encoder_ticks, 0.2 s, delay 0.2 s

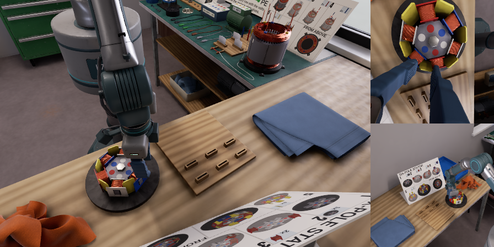R joints -3 55 84 4 46 -71, 636 39 872, -11 4 -99, -94 32 11, 34. Torso joints 257. Camera 994 7 1358, -65 26 -71, 34 94 3
2019,2677,3008,2092,2573,1235,34,257

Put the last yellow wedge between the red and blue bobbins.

2028,2625,3014,2088,2618,1231,34,257
